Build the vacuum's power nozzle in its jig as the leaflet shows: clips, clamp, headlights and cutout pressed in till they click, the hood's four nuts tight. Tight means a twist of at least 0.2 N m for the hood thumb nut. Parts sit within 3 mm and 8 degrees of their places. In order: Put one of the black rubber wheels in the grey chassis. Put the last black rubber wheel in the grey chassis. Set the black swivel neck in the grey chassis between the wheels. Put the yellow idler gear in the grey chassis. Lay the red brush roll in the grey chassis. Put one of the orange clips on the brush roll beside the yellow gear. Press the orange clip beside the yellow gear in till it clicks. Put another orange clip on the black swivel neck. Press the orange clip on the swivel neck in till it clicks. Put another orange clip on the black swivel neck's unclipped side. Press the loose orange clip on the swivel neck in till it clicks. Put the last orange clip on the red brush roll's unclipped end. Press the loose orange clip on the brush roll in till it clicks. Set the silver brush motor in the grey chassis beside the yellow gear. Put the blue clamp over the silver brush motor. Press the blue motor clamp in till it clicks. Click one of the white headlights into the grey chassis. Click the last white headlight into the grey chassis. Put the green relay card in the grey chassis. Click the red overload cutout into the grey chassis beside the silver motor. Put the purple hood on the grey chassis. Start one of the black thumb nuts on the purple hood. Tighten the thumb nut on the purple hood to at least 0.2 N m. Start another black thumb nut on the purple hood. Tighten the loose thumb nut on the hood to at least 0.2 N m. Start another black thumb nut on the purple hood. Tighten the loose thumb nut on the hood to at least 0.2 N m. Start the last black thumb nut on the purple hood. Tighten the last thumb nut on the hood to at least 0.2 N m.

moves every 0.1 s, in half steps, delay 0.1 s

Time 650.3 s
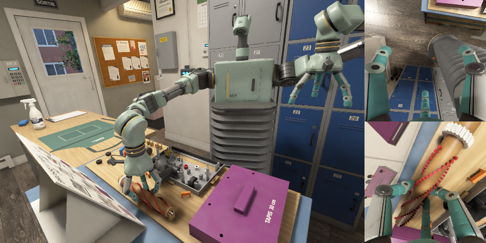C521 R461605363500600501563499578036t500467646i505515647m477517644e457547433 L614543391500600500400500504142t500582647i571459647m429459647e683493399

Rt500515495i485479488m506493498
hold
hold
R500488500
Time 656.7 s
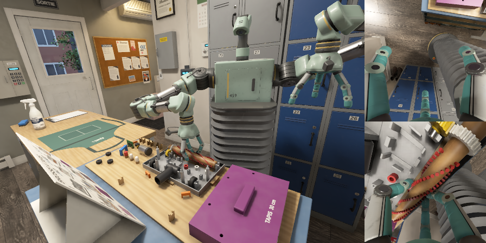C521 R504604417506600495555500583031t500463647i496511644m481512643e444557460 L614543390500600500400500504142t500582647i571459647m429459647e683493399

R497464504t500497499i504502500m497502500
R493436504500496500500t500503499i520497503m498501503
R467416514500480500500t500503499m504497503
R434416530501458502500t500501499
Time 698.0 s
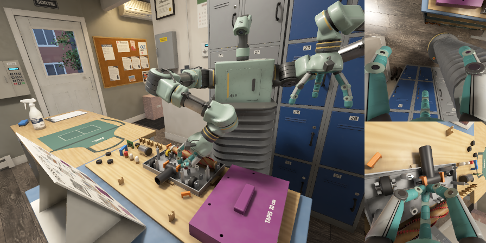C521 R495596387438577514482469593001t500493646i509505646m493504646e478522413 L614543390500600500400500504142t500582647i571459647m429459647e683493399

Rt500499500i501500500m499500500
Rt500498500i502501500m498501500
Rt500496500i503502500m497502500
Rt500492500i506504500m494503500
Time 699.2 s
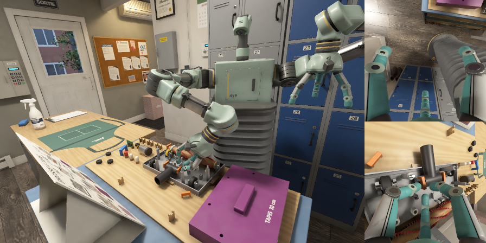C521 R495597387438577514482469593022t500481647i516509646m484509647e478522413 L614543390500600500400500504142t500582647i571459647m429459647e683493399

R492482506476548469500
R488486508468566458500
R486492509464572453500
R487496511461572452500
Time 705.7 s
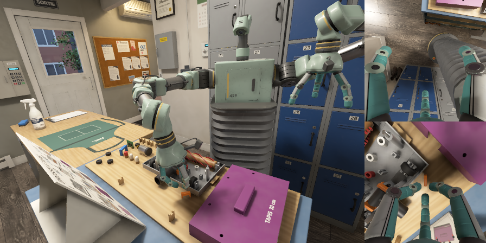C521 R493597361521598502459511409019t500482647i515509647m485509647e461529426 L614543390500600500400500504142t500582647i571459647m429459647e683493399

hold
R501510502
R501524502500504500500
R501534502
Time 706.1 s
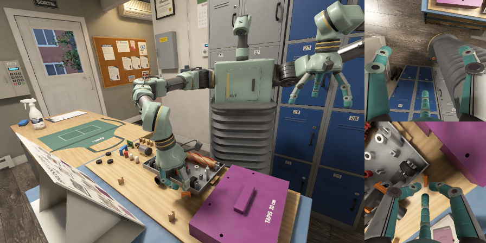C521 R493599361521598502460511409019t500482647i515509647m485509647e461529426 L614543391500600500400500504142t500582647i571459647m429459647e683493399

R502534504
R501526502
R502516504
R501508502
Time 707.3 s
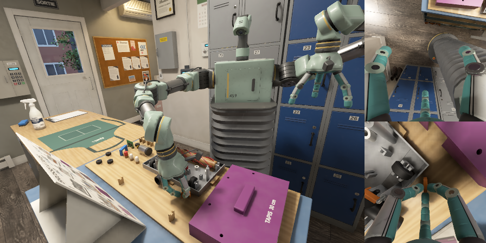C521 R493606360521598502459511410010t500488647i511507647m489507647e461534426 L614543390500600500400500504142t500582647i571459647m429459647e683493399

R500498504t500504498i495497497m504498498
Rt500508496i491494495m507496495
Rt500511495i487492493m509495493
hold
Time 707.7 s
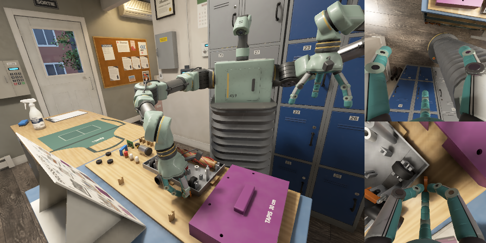C521 R493606361521598502459511410006t500489647i510507647m491505647e461534426 L614543390500600500400500504142t500582647i571459647m429459647e683493399

Ri488491493
Ri489491493
hold
hold
R501468502
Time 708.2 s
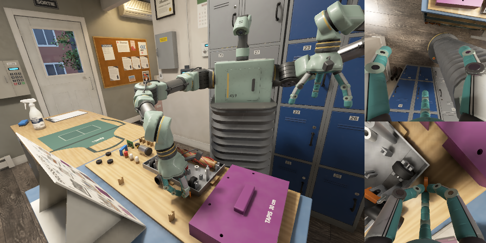C521 R493606361521598502459511410005t500490647i510507647m492505646e461534426 L614543391500600500400500504142t500582647i571459647m429459647e683493399

R502438504500504500500
R510410511498526501500
R520406523500554500500e475468526
R536416538500582500500e467484536
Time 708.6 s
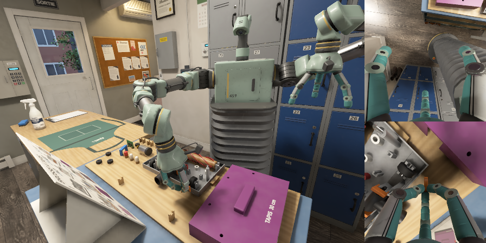C521 R494598361521598501456510411005t500490647i510507647m492505646e460529427 L614543390500600500400500504142t500582647i571459647m429459647e683493399

R548432548500598500500
R558452554499604498500i490490493m508496496
R562466559499606498500
R567480561499608498500
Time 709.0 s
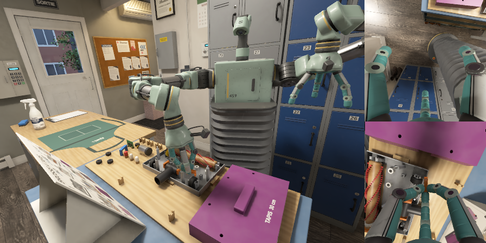C521 R501586367518598490418510444005t500490647i510507647m492505646e454527434 L614543391500600500400500504142t500582647i571459647m429459647e683493399

R569490564499608498500
R573496567499610498500
R574496566499612498500
R575498568500614500500
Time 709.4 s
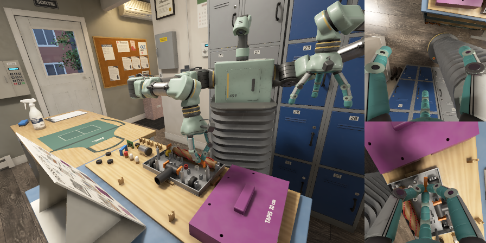C521 R512584377509598480401510502005t500490647i510506647m492505646e453528435 L614543391500600500400500504142t500582647i571459647m429459647e683493399

R574502566500616500500e557514434
R574514564500616500500e570526430
R570526562498616501500
R558542550498596501500
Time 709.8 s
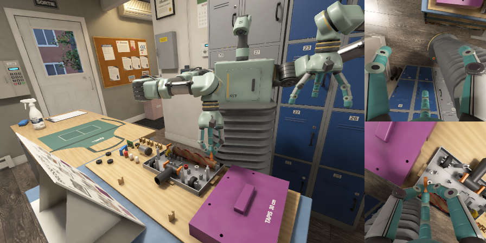C521 R524585388495597478423510563005t500490647i510506647m492505646e461530426 L614543391500600500400500504142t500582647i571459647m429459647e683493399

R537556535498566501500
R519552520500536500500
hold
R500512504
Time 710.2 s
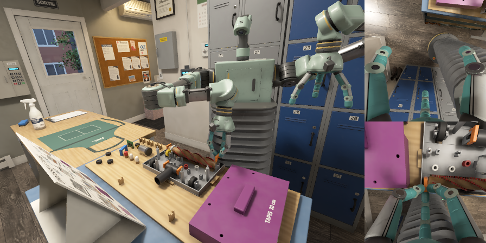C521 R531593395485597482459511590005t500490647i510506647m492505646e471537418 L614543390500600500400500504142t500582647i571459647m429459647e683493399

R499500503
hold
Rt501509495i490489493m507497496
R499494503496500495500
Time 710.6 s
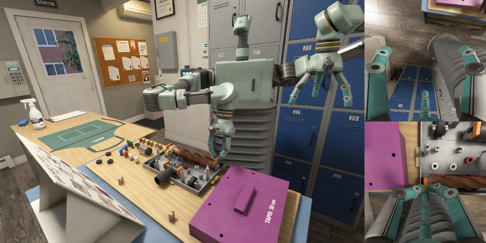C521 R532595395485597482461511591005t500490647i510506647m492505646e472538418 L614543391500600500400500504142t500582647i571459647m429459647e683493399

R497492504492502488500
R495494504487504482500
R495498504486504480500
R495500504488504484500
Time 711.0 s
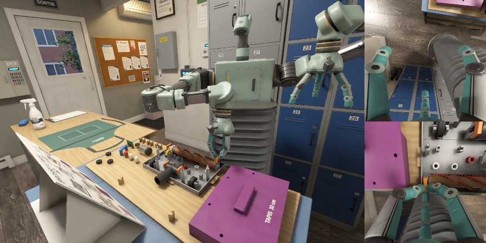C521 R532594395490597479462516591005t500490647i510506647m492505646e469540420 L614543390500600500400500504142t500582647i571459647m429459647e683493399

hold
R499500503496502495500
R500498500
Rt501510495m506497497
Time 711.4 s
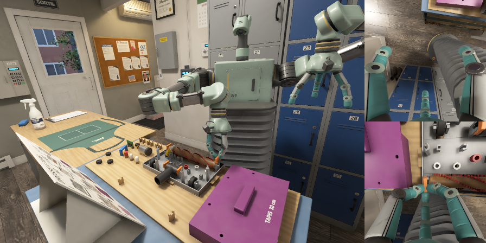C521 R531594395496596474465523591005t500490647i510506647m492505646e465543424 L614543391500600500400500504142t500582647i571459647m429459647e683493399

hold
R499498503
hold
R499500503
hold
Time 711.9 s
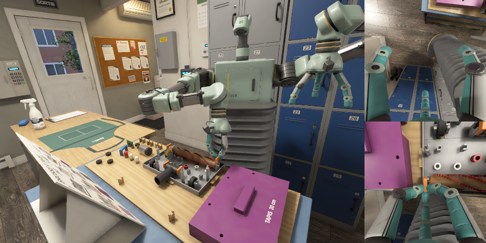C521 R531594395496596473465524591005t500490647i510506647m492505646e465543424 L614543390500600500400500504142t500582647i571459647m429459647e683493399

hold
R499498503
Rt501510495i489490492m505496497
hold
R499498503503500501500
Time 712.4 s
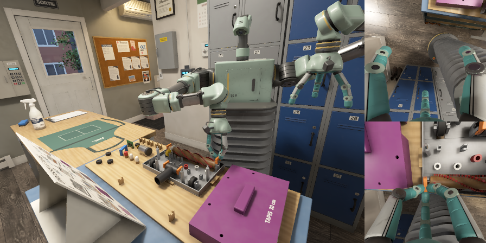C521 R531595395496596473465524591005t500490647i510506647m492505646e465543424 L614543390500600500400500504142t500582647i571459647m429459647e683493399

R501500502509504509500
R503500501516506514500
R502504499513506514500
R503506501
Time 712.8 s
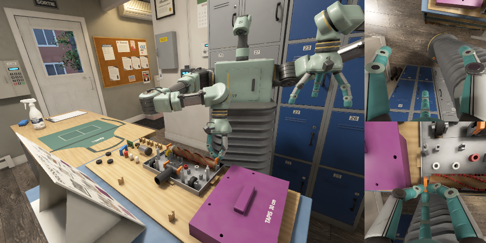C521 R531595395492597477466519592005t500490647i510506647m492505646e467542422 L614543391500600500400500504142t500582647i571459647m429459647e683493399

R499510503
R499508503t501507496i492493495m503498498
Rt500502499i498498499m501499500
Rt500499500i501500500m499500500
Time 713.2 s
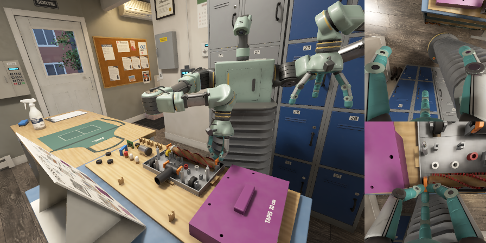C521 R531597395489598481467514593005t500490647i510506647m492505646e469541420 L614543390500600500400500504142t500582647i571459647m429459647e683493399

Rt500498500i502501500m498501500
Rt500497500i503501500m497502500
Rt500495500i504502500m496503500
Rt500493499i506503499m494503500
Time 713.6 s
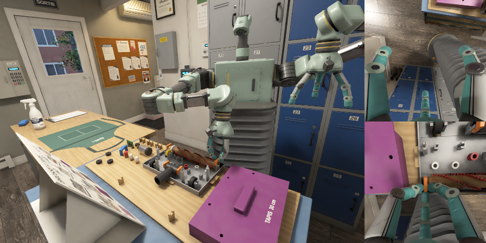C521 R531597395489598481467515593010t500487647i512507647m490506646e469542420 L614543390500600500400500504142t500582647i571459647m429459647e683493399

Rt500495500i503502500
Rm496502501
hold
hold
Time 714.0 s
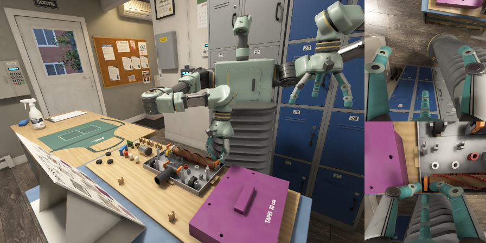C521 R531597395489598481467515593021t500481647i516509647m484509646e469542420 L614543390500600500400500504142t500582647i571459647m429459647e683493399

R499492503
R497486499504500498500
R488482488513500494500
R477484476522500487500
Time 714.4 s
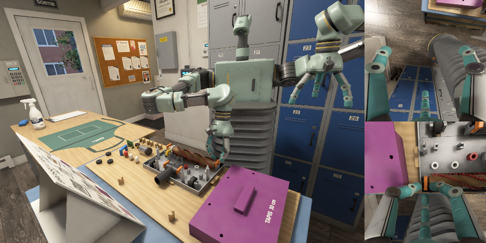C521 R531596395489598482467514593022t500481647i516509647m484509647e469541420 L614543390500600500400500504142t500582647i571459647m429459647e683493399

R469488468530498483500
R468494467529498482500
R478496477521498488500
hold
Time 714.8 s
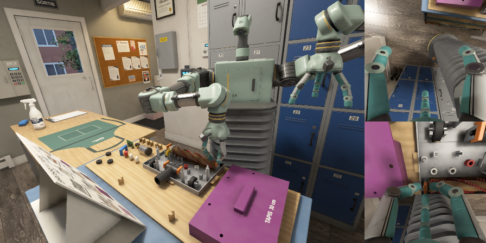C521 R527594390498600498467502594022t500481647i516509647m484509647e466541423 L614543390500600500400500504142t500582647i571459647m429459647e683493399

hold
hold
hold
R499504503
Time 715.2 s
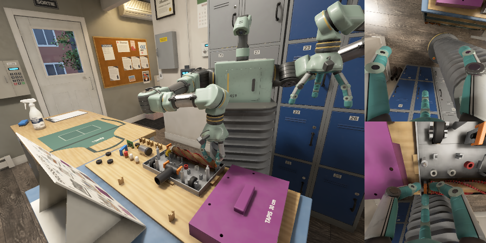C521 R526594389500600501467499594022t500481647i516509647m484509647e465541423 L614543391500600500400500504142t500582647i571459647m429459647e683493399

R499510503
R499516503
R499516503
R498514501
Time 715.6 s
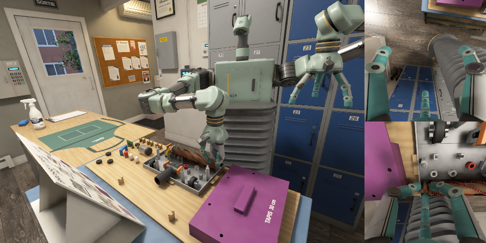C521 R526596389500600501467499594022t500481647i516509647m484509646e465542423 L614543390500600500400500504142t500582647i571459647m429459647e683493399

R498516501
R498520501
R496520500
R496518500m497501503
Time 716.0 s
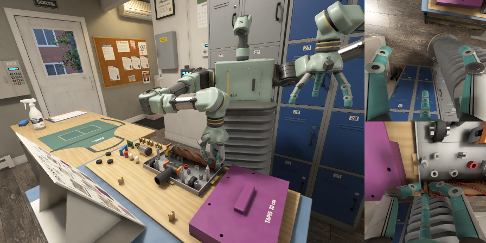C521 R527597389500600501467500594021t500481647i516509647m486509644e465543423 L614543391500600500400500504142t500582647i571459647m429459647e683493399

R495516498498502501500
R496506500m496501504
R496496500m495501505
R496486500
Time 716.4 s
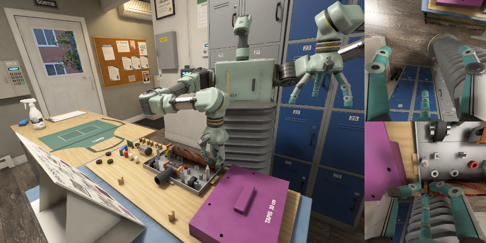C521 R527597389501600501467500594021t500481647i516509647m485509645e465543424 L614543391500600500400500504142t500582647i571459647m429459647e683493399

R496480502m495501504
R499482503
R500486504m500500499
Rm502499498
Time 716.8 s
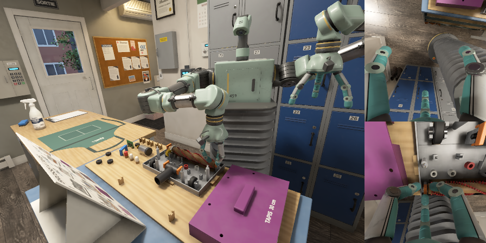C521 R526595389500600500467500595024t500481647i516509647m481510649e465541423 L614543390500600500400500504142t500582647i571459647m429459647e683493399

Rm503499498
hold
Rm501500499
hold
R493484508500498500500
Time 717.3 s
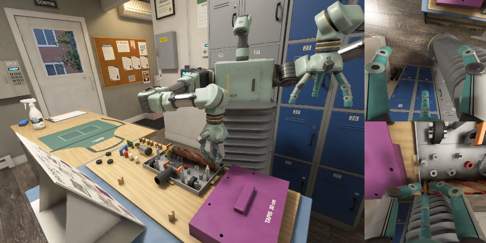C521 R526594389500600500467500595022t500481647i516509647m483509647e465541423 L614543390500600500400500504142t500582647i571459647m429459647e683493399

R479460517500494500500
R448448534500488500500t500493500i507504500m493504500
R411454555500482500500t500484500i514508500m486508500
R378474575500476500500t500483500i515509500m485509500
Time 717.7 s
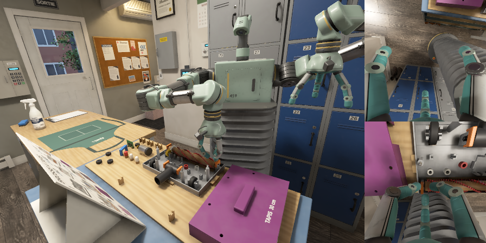C521 R523590391500600500465500594024t500480647i517510647m483510647e462538425 L614543390500600500400500504142t500582647i571459647m429459647e683493399

R361488584500472500500
R354496589500472500500t500495499
R354496589500472500500m498501500
R357498590500472500500
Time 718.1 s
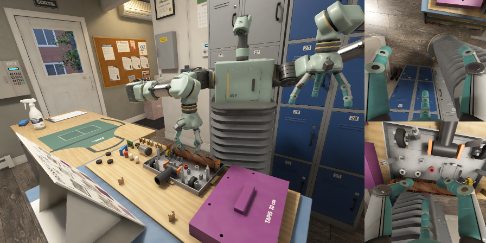C521 R501587403500600500451500587057t500463647i531518647m469518647e446533446 L614543391500600500400500504142t500582647i571459647m429459647e683493399

R359498589500472500500
R358498587501472502500
R356498588501470502500
R360502586501470502500
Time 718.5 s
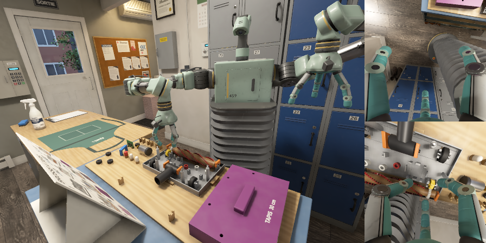C521 R477587418501600499438501578058t500463646i532519647m468518647e435530475 L614543391500600500400500504142t500582647i571459647m429459647e683493399

R363510584500472500500
R386526571501476502500
R420546550501482502500
R457550530
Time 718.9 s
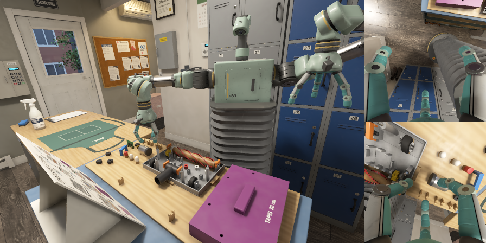C521 R454589432501600499426501567058t500463646i532519647m468518647e434530500 L614543391500600500400500504142t500582647i571459647m429459647e683493399

R484534512
hold
hold
hold
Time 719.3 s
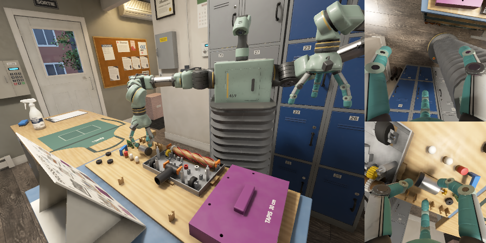C521 R448595435500600500423500564058t500463646i532519647m468518647e435530505 L613543390500600500400500504142t500582647i571459647m429459647e683493399

R501496502500500500500
hold
hold
hold
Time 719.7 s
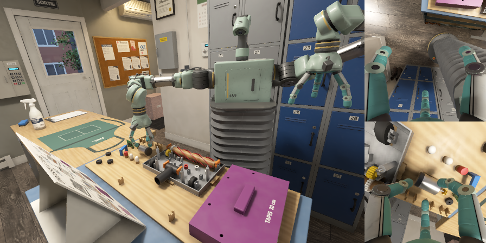C521 R448595436500600500423500564058t500463646i532519647m468518647e435530505 L614543391500600500400500504142t500582647i571459647m429459647e683493399

hold
hold
R504496500
R506496499
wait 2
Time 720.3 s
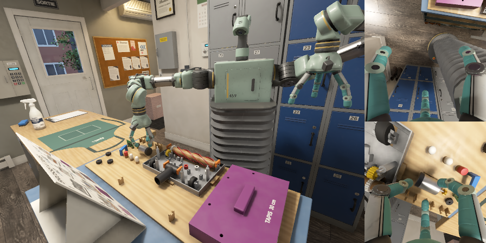C521 R448595435500600500423500564058t500463646i532519647m468518647e435530504 L614543391500600500400500504142t500582647i571459647m429459647e683493399

hold
R502514504
R502532504500498500500
R502548504
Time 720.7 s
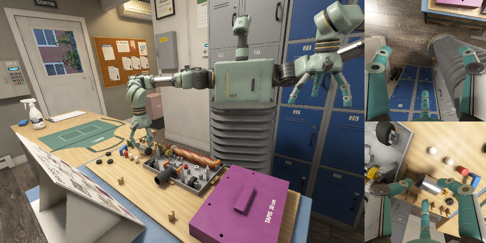C521 R448596435500600500423500564058t500463646i532519647m468518647e435530504 L614543391500600500400500504142t500582647i571459647m429459647e683493399

R503548501
R503538501
R503524501
R501512502
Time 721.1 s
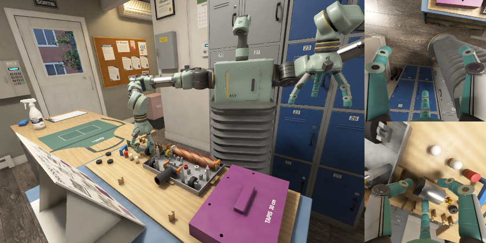C521 R448604435500600500422500563058t500463646i532519647m468518647e435532503 L613543391500600500400500504142t500582647i571459647m429459647e683493399

hold
hold
Rt500503500i496497500m504498500
Rt500504500i495497500
Rt500504500m504498500
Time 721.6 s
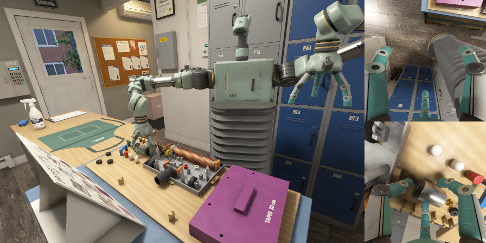C521 R448606435500600500422500563057t500463646i532518647m468518647e435532503 L614543391500600500400500504142t500582647i571459647m429459647e683493399

Rt500504500i495497500m504497500
Rt500504501i495497500m504497500
Rt500504501i499499500m501500500
Rt500504500m500501499
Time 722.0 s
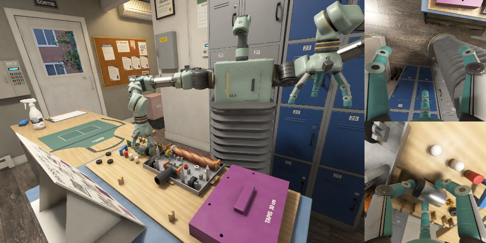C521 R448606435500600500422500563047t500469646i527515647m472516647e435532503 L613543391500600500400500504142t500582647i571459647m429459647e683493399

Rt500506500m500501500
Rt500505498i492496497m507496498
Rt500510496i484491494m515491495
Rt500515493i477487489m523487490
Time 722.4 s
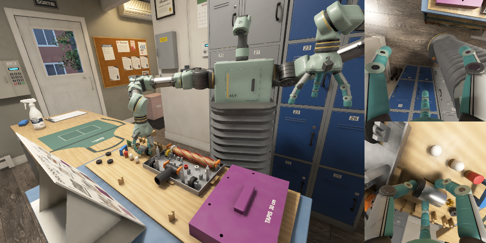C521 R448606435500600500422500563045t500472647i527515647m472516647e435532503 L614543391500600500400500504142t500582647i571459647m429459647e683493399

Rt500516493i477488489
Rt500515494m522490490
Ri477490490
Rm522490490
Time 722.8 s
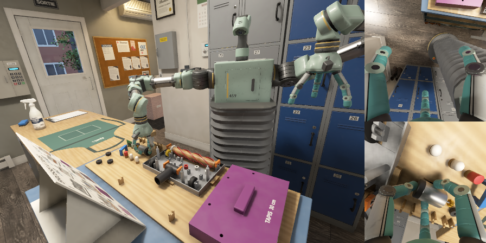C521 R448606435500600500422500563040t500474646i525513646m473514646e435532503 L613543391500600500400500504142t500582647i571459647m429459647e683493399

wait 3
R504494503
Rt500513495i477490490m523491490
hold
R503494501
hold
hold
R503460501i476491490m523491490
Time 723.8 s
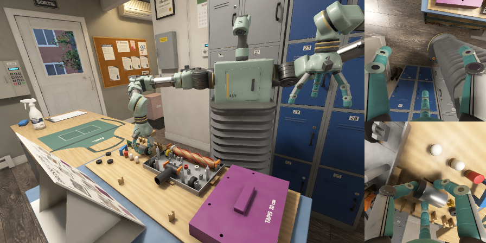C521 R448606435500600500422500563040t500475646i525513646m474514646e435532503 L613543391500600500400500504142t500582647i571459647m429459647e683493399

R508426498
R527390482
R554382465
R590400438
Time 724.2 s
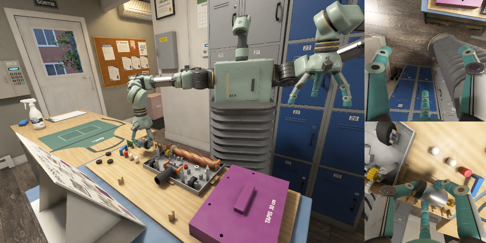C521 R450594434500600500422500563040t500475645i525514647m474514646e435531504 L613543391500600500400500504142t500582647i571459647m429459647e683493399

R614430420501502502500m524492490e498486368 Le499500498
R633466408
R636492405
R631522412i475492489
